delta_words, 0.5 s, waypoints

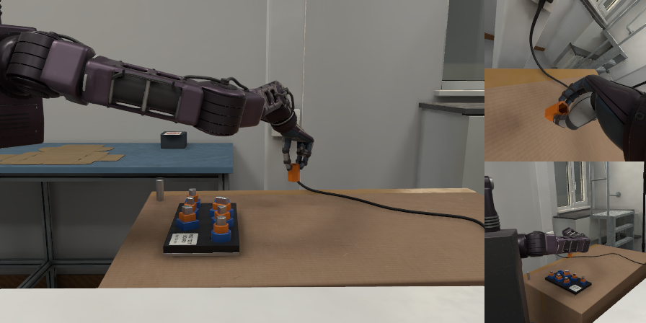R 137 214 1087, 1 100 0, 78 -1 62, 23, tips 12 19 105, 20 54 105, 5 54 105, -8 33 50, -18 33 45. Base. Camera 321, 0 19 98, 100 -1 0

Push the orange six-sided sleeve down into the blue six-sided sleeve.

R left 119 up 8 near 60 ccw 14 close 15t501509498i499496499m500495498r500501498l500501499
